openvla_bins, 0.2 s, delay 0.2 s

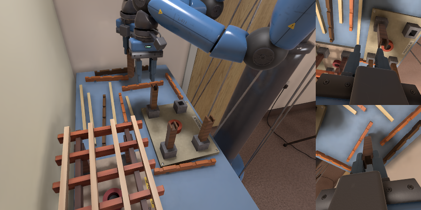R -113 -220 747, -9 73 68, -90 -35 26, 21. L -41 -91 600, -5 84 54, 95 -12 27, 34. Base. Camera 1299, 8 -73 -68

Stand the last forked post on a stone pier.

157 139 112 129 106 109 29 97 146 129 135 126 137 59 128 128 128
